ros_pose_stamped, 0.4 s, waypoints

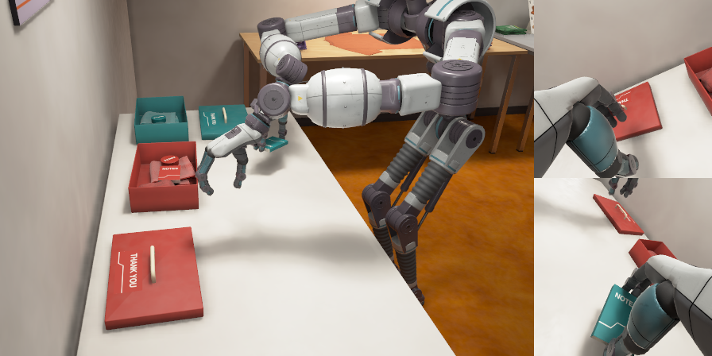R 662 78 109, 2 0 -100, 87 49 2, 96, tips 21 1 155, 30 117 155, 6 118 155. L 928 437 173, 9 1 -100, -99 -12 -9, 62, tips 21 -17 153, 30 -99 155, 6 -99 155. Base. Camera 1205 1530 789, -30 -83 -47, -94 33 2
right_pose: {position: {x: 0.6622, y: 0.0778, z: 0.1087}, orientation: {x: 0.505, y: 0.863, z: 0.007, w: 0.008}}
right_gripper: {position: 0.0960}
right_thumb: {thumb_x: 0.0215, thumb_y: 0.0011, thumb_z: 0.1546}
right_index: {index_x: 0.0296, index_y: 0.1166, index_z: 0.1552}
right_middle: {middle_x: 0.0056, middle_y: 0.1183, middle_z: 0.1549}
left_pose: {position: {x: 0.9278, y: 0.4371, z: 0.1732}, orientation: {x: -0.749, y: 0.661, z: -0.028, w: 0.033}}
left_gripper: {position: 0.0616}
left_thumb: {thumb_x: 0.0214, thumb_y: -0.0172, thumb_z: 0.1532}
left_index: {index_x: 0.0299, index_y: -0.0992, index_z: 0.1547}
left_middle: {middle_x: 0.0061, middle_y: -0.0991, middle_z: 0.1548}
base: {forward: 0.0000, left: 0.0000, turn_left: 0.000}

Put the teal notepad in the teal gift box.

right_pose: {position: {x: 0.7202, y: -0.0612, z: 0.1384}, orientation: {x: 0.580, y: 0.814, z: 0.003, w: 0.008}}
right_gripper: {position: 0.0814}
right_thumb: {thumb_x: 0.0205, thumb_y: 0.0111, thumb_z: 0.1546}
right_index: {index_x: 0.0291, index_y: 0.1085, index_z: 0.1561}
right_middle: {middle_x: 0.0057, middle_y: 0.1161, middle_z: 0.1550}
left_pose: {position: {x: 0.9278, y: 0.4375, z: 0.1727}, orientation: {x: -0.749, y: 0.661, z: -0.028, w: 0.033}}
left_gripper: {position: 0.0620}
left_thumb: {thumb_x: 0.0215, thumb_y: -0.0168, thumb_z: 0.1532}
left_index: {index_x: 0.0299, index_y: -0.0995, index_z: 0.1547}
left_middle: {middle_x: 0.0060, middle_y: -0.0989, middle_z: 0.1547}
base: {forward: 0.0000, left: 0.0002, turn_left: 0.000}
